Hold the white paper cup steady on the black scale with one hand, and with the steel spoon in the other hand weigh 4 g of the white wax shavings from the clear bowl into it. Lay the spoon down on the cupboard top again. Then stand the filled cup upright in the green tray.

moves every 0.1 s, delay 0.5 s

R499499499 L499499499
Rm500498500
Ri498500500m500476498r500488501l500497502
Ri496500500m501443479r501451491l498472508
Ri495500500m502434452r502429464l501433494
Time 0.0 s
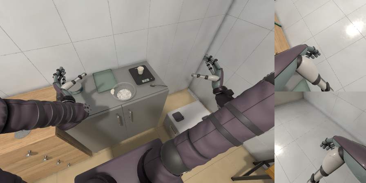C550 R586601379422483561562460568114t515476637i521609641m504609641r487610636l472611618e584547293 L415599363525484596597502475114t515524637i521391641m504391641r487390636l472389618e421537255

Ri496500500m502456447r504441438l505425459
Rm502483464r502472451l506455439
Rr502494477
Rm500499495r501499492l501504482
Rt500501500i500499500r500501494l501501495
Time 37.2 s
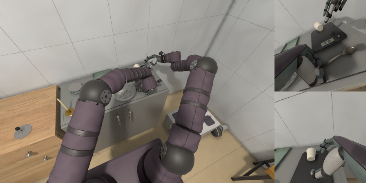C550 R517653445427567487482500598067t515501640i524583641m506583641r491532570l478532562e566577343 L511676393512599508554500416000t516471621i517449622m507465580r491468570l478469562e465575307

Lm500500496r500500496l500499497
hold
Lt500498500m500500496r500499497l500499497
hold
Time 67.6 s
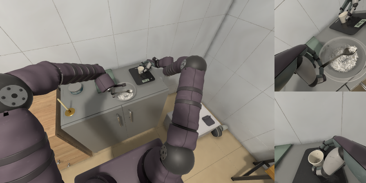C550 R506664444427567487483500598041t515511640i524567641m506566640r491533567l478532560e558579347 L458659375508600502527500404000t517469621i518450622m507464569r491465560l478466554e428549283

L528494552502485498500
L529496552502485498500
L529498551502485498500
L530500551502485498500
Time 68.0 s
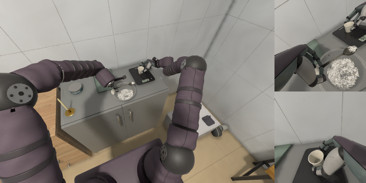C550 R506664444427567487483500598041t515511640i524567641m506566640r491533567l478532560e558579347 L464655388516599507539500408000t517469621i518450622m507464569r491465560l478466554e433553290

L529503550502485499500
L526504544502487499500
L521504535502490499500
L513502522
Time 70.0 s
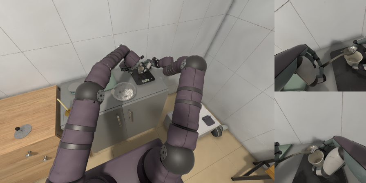C550 R506664444427567487483500598041t515511640i524567641m506566640r491533567l478532560e558579347 L481653427506598516561509421000t517469621i518450622m507464569r491465560l478466554e457584312

L500485513505517520500
L501485513505516519500
L502485512504516519500
L504485512505517519500
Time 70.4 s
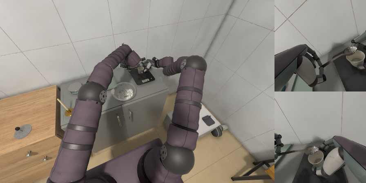C550 R506664444427567487483500598040t515511640i524567641m506566640r491533567l478532560e558579347 L478649431490597521544523413000t517469621i518450622m507464569r491465560l478466554e460584312

L505485511505517520500
L507485511505517520500i500503499
L508486510505517520500
L509486510505516519500
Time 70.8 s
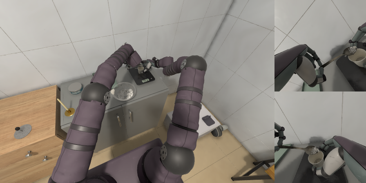C550 R506664444427567487483500598041t515511640i524567641m506566640r491533567l478532560e558579347 L477645436474592529521534409000t517469621i518450622m507464569r491465560l478466554e463585312

L511486509505516519500
L512487508504516519500
L513487507504516519500
L512489506504515518500
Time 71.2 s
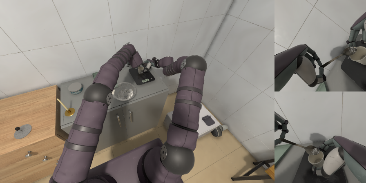C550 R506664444427567487483500598041t515511640i524567641m506566640r491533567l478532560e558579347 L478640441461584538496540409000t517469621i518450623m507464569r491465560l478466554e465585312

L510491504504512514500
L507494502502509509500
L503495498501504504500
L498494493500500501500
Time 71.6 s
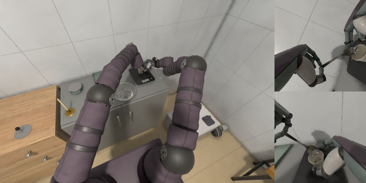C550 R506664444427567487483500598041t515511640i524567641m506566640r491533567l478532560e558579347 L481635444452573549472541413000t516469621i517450623m507464569r491465560l478466554e467585311

L490491482498493498500
L483489469496487497500
L475491457494481495500e504465480
L471497448493478494500
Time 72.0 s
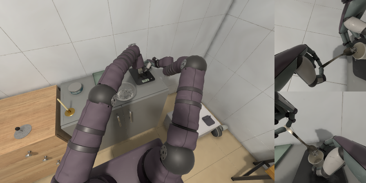C550 R506664444427567487483500598040t515511640i524567641m506566640r491533567l478532560e558579347 L484633447449564558456538419000t516469621i517450623m507464569r491465560l478466554e468585311

L468502444492477493500
L467504441492476493500
L467505440491476493500
L468506440491475494500
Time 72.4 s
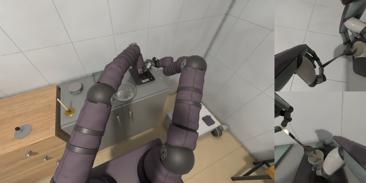C550 R506664444427567487483500598040t515511640i524567641m506566640r491533567l478532560e558579347 L481631441446566553462537415000t516469621i517450623m507464569r491465560l478466554e468577307

L469506440491475494500e494477482
L470506440491475494500
L470505440491475494500
L471505440491475493500
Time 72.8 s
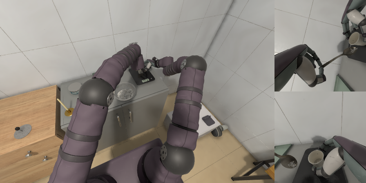C550 R506664444427567487483500598040t515511640i524567641m506566640r491533567l478532560e558579347 L472631424441573534486532406000t516469621i517450623m507464569r491465560l478466554e468565299

L472505440491475493500
L474507441492476493500
L476514445492476494500
L479522450492476494500e493497498
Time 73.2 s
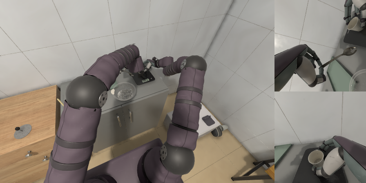C550 R506664444427567487483500598040t515511640i524567641m506566640r491533567l478532560e558579347 L463634405440579513512524404000t516469621i517450623m507464569r491465560l478466554e466558293

L482530456491476494500e496504505
L485535462492478494500e497508510
L489536471493482495500e498511513
L492533479495487496500
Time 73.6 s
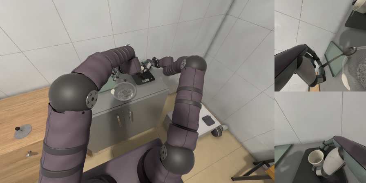C550 R506664444427567487483500598040t515511640i524567641m506566640r491533567l478532560e558579347 L455636386446584492537515408000t516469621i517450623m507464569r491465560l478466554e461552289

L495526488
L498519493
L499511497
hold
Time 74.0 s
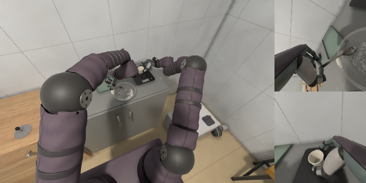C550 R506664444427567487483500598040t515511640i524567641m506566640r491533567l478532560e558579347 L450645372456586473559504419000t517469621i517450623m507464569r491465560l478466554e460553291

hold
hold
hold
hold
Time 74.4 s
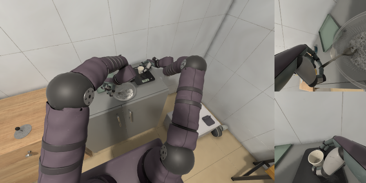C550 R506664444427567487483500598040t515511640i524567641m506566640r491533567l478532560e558579347 L449654368461585466566500424000t517469621i517450623m507464569r491465560l478466554e460556293

hold
hold
hold
hold
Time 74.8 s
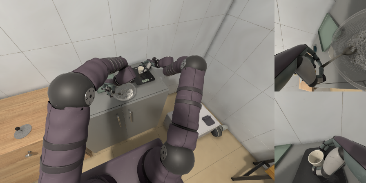C550 R506664444427567487483500598040t515511640i524567641m506566640r491533567l478532560e558579347 L449655368461586466566500425000t517469621i517450623m507464569r491465560l478466554e460556293

L502502500502499498500
L505505502504499496500
L509509504506499493500
L511511507508500491500
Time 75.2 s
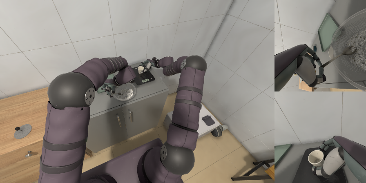C550 R506664444427567487483500598040t515511640i524567641m506566640r491533567l478532560e558579347 L449655368461586466566500425000t517469621i517450623m507464569r491465560l478466554e460556293

L513511509508500491500
L513509510507500492500i501504497
L512506509506500493500
L510504508505500494500
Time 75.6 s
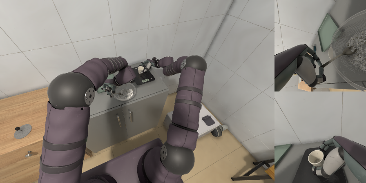C550 R506664444427567487483500598040t515511640i524567641m506566640r491533567l478532560e558579347 L450656369463587468566500425000t516469621i517450623m507464569r491465560l478466554e460556293

L505502506508500491500
L501501504511500488500
L498499503514500484500e482484486
L497496502516500482500
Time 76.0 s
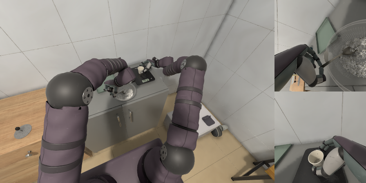C550 R506664444427567487483500598040t515511640i524567641m506566640r491533567l478532560e558579347 L454659372471592475566500425000t517469621i517450623m507464569r491465560l478466554e459557294

L496493499516500481500
L496492497516500481500
L498493499515500482500
L502495505514500484500
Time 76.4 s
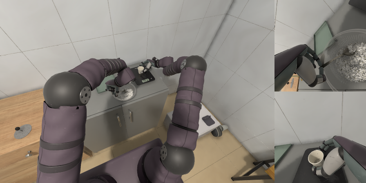C550 R506664444427567487483500598040t515511640i524567641m506566640r491533567l478532560e558579347 L456661375480596483566500425000t517469621i518450622m507464569r491465560l478466554e455554292

L510491519510499488500
L518486532507499492500
L525484544504499495500
L528486549503499497500e511523527
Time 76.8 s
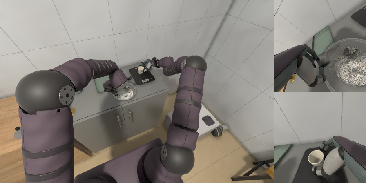C550 R506664444427567487483500598040t515511640i524567641m506566640r491533567l478532560e558579347 L456659376499600499566500425000t517469621i518450622m507464569r491465560l478466554e448548286

L529490551502499498500e514528531
L529493552502499498500e517532532
L530495553502499498500
L530497553502499498500
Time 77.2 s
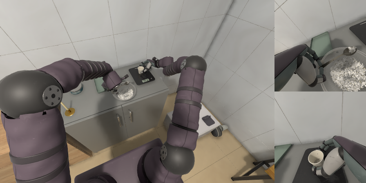C550 R506664444427567487483500598040t515511640i524567641m506566640r491533567l478532560e558579347 L460657383511599510567500426000t517469621i518450622m507464569r491465560l478466554e447549287

L530500553502498498500
L529503552503498498500
L526504546
L522504537502499498500
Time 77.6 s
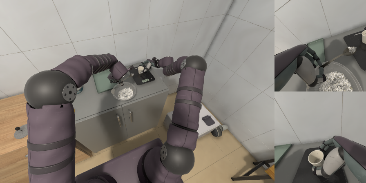C550 R506664444427567487483500598040t515511640i524567641m506566640r491533567l478532560e558579347 L469654399513598512568500426000t517469621i518450622m507464569r491465560l478466554e451558297

L514502524
hold
hold
hold
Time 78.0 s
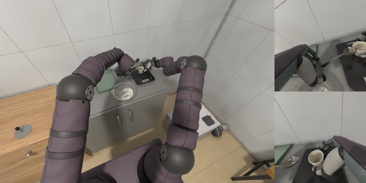C550 R506664444427567487483500598040t515511640i524567641m506566640r491533567l478532560e558579347 L478654416515598514569500427000t517469621i518450622m507464569r491465560l478466554e456573307

L500499499501500500500
hold
hold
hold
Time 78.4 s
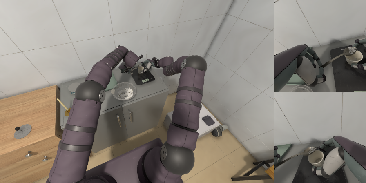C550 R506664444427567487483500598040t515511640i524567641m506566640r491533567l478532560e558579347 L482655424516598515569499428000t517469621i518450622m507464569r491465560l478466554e458582311

L498498500501503502500
L496496503502506506500
L494493506502510510500
L492490510503513514500
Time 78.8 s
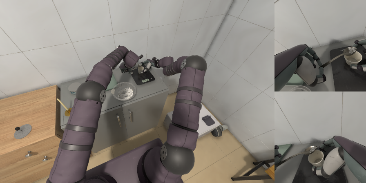C550 R506664444427567487483500598040t515511640i524567641m506566640r491533567l478532560e558579347 L483655424516598515569500428000t517469621i518450622m507464569r491465560l478466554e458582311

L492488512504515517500
L492487513505517519500
L494486514505517519500
L495486514505518519500
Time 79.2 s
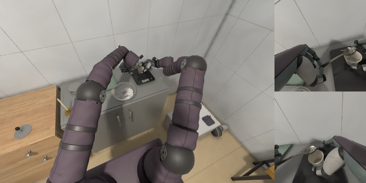C550 R506664444427567487483500598040t515511640i524567641m506566640r491533567l478532560e558579347 L482654425513598516567503426000t517469621i518450622m507464569r491465560l478466554e459582311

L496485514504517519500
L498485514504517519500
L500485513504517519500
L501485513505518519500
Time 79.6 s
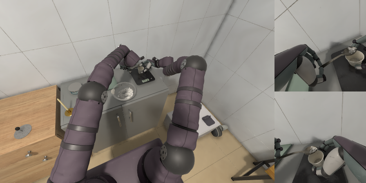C550 R506664444427567487483500598040t515511640i524567641m506566640r491533567l478532560e558579347 L479651429499598518552516416000t517469621i518450622m507464569r491465560l478466554e460583312

L503485513505518519500
L504485513505518519500
L506485513505518519500
L507485512505517519500
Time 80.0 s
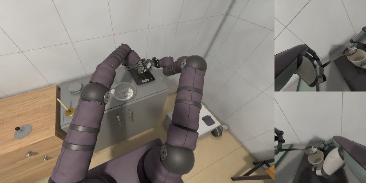C550 R506664444427567487483500598040t515511640i524567641m506566640r491533567l478532560e558579347 L477647434483596523532528409000t517469621i518450622m507464569r491465560l478466554e462585312

L508485511505517519500
L509486511505517519500
L511486510504518519500
L513487509504518519500
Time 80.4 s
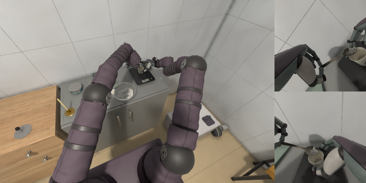C550 R506664444427567487483500598040t515511640i524567641m506566640r491533567l478532560e558579347 L477643439469589532507536407000t517469621i518450622m507464569r491465560l478466554e463585312

L514487508504517519500i500503499
L514489507504516517500
L511491505504513514500
L508493502503510510500
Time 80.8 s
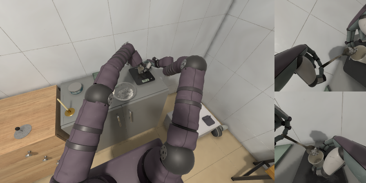C550 R506664444427567487483500598040t515511640i524567641m506566640r491533567l478532560e558579347 L479638444458580543482539410000t517469621i518450622m507464569r491465560l478466554e465586312

L503494498501505505500
L498493493500500502500
L490491482497494499500
L482489468495489497500e504465483
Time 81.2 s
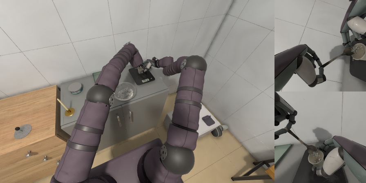C550 R506664444427567487483500598040t515511640i524567641m506566640r491533567l478532560e558579347 L483634447452569554459536416000t516469621i517450623m507464569r491465560l478466554e466587312

L473492455493484496500
L468496445492481496500
L465501439490479496500
L463504437490478496500
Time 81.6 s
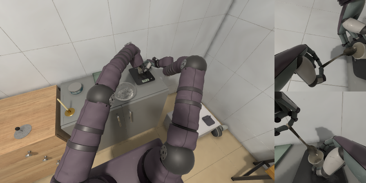C550 R506664444427567487483500598040t515511640i524567641m506566640r491533567l478532560e558579347 L484632447450565557452534419000t516469621i517450623m507464569r491465560l478466554e466584311

L463505436490478495500e496465473
L464506435490478495500e495468474
L465506434489478495500
L466506434489478495500
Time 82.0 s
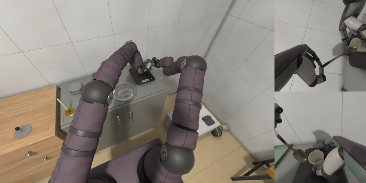C550 R506664444427567487483500598040t515511640i524567641m506566640r491533567l478532560e558579347 L477631434445571545467530411000t516469621i517450623m507464569r491465560l478466554e467570303

L466506435489478496500
L467507435489478496500
L469511437489477496500
L471518440489477495500e491489489
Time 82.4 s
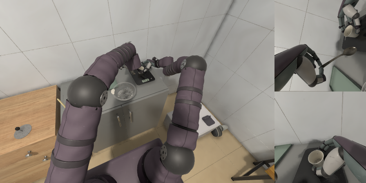C550 R506664444427567487483500598040t515511640i524567641m506566640r491533567l478532560e558579347 L466633414442577525489522403000t516469621i517450623m507464569r491465560l478466554e466558294

L475529445489478495500
L478538452490479496500
L483541462491483497500
L488538474494487498500
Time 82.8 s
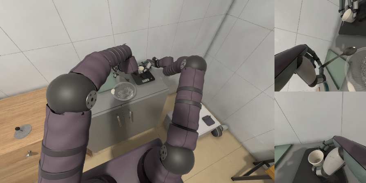C550 R506664444427567487483500598040t515511640i524567641m506566640r491533567l478532560e558579347 L456635393442582503512512401000t516469621i517450623m507464569r491465560l478466554e461551287

L493529484
L497520492498496499500
L499511496
hold
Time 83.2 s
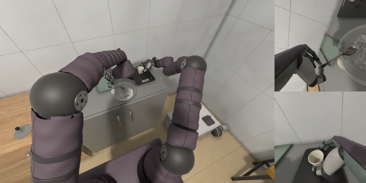C550 R506664444427567487483500598040t515511640i524567641m506566640r491533567l478532560e558579347 L449644376448584482534501406000t516469621i517450623m507464569r491465560l478466554e460550287

hold
hold
hold
hold
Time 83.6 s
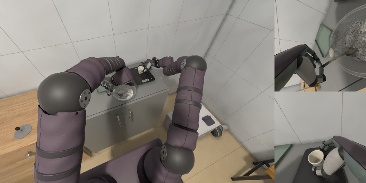C550 R506664444427567487483500598040t515511640i524567641m506566640r491533567l478532560e558579347 L447653371452584474542496409000t516469621i517450623m507464569r491465560l478466554e460552289

hold
hold
hold
L501502500501500498500
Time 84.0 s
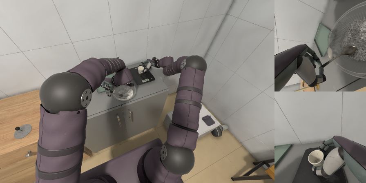C550 R506664444427567487483500598040t515511640i524567641m506566640r491533567l478532560e558579347 L447654371452584473543496410000t516469621i517450623m507464569r491465560l478466554e460553290

L504504501502500495500
L508508503504500491500
L511511505505500488500
L514512506505500487500e493500502
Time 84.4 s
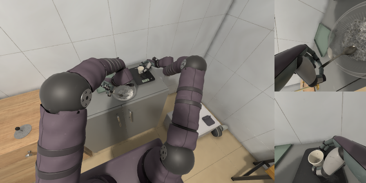C550 R506664444427567487483500598040t515511640i524567641m506566640r491533567l478532560e558579347 L447654371452584473542496410000t516469621i517450623m507464569r491465560l478466554e460553290

L515511506505500487500
L516509505504500490500
L515506504503500492500
L513504503503500493500i501504498
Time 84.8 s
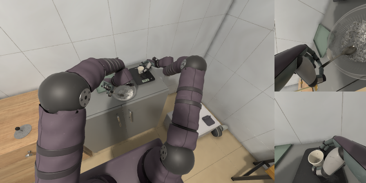C550 R506664444427567487483500598040t515511640i524567641m506566640r491533567l478532560e558579347 L448656372457587475542495409000t516469621i517450623m507464569r491465560l478466554e458552290

L510502502504500491500
L506501500505500487500
L503500499507500483500
L501496498508500479500
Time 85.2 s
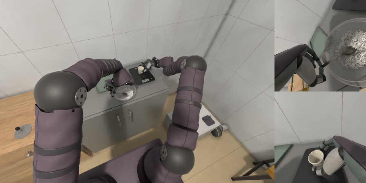C550 R506664444427567487483500598040t515511640i524567641m506566640r491533567l478532560e558579347 L454660374468593480542495409000t516469621i517450623m507464569r491465560l478466554e457553290

L499493498509500478500
L497492497510500477500
L496493498510500477500
L499494505508498480500e471497492
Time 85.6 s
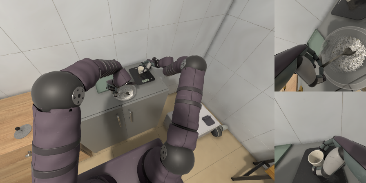C550 R506664444427567487483500598040t515511640i524567641m506566640r491533567l478532560e558579347 L458661375477596484541494409000t517469621i517450623m507464569r491465560l478466554e453551289

L504492514507496484500e482502500
L512488527505493489500e498508510
L518484537504491493500
L523485545502489496500
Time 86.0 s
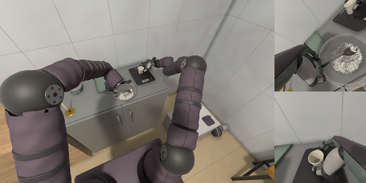C550 R506664444427567487483500598040t515511640i524567641m506566640r491533567l478532560e558579347 L459660375500600493540494408000t517469621i517450623m507464569r491465560l478466554e442548285

L525488548502489497500
L527491550502489498500
L527493551502489498500e522534535
L528495551502489498500e519540537
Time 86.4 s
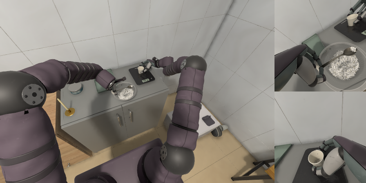C550 R506664444427567487483500598040t515511640i524567641m506566640r491533567l478532560e558579347 L461657381516599501543494410000t517469621i517450623m507464569r491465560l478466554e438549286

L527498552502488498500e520546538
L526501551502488498500e522552538
L526503549502489498500e523558538
L524504542502491499500e521557532
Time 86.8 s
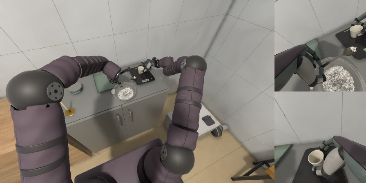C550 R506664444427567487483500598040t515511640i524567641m506566640r491533567l478532560e558579347 L469654396519598505553494415000t517469621i517450623m507464569r491465560l478466554e445556295

L518504533502493499500e517552527
L511502521501495499500
hold
hold
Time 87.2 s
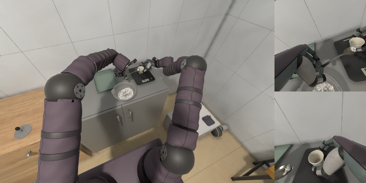C550 R506664444427567487483500598040t515511640i524567641m506566640r491533567l478532560e558579347 L477653413520598508562493422000t517469621i517450623m507464569r491465560l478466554e451571306

L501499500501500500500
L500499499
hold
hold
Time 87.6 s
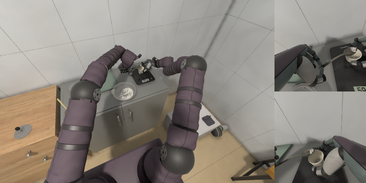C550 R506664444427567487483500598040t515511640i524567641m506566640r491533567l478532560e558579347 L482655423520597510568493427000t517469621i517450623m507464569r491465560l478466554e455584313

L498497500501502503500
L496495503502505506500
L494492506503509511500
L492490509504513515500
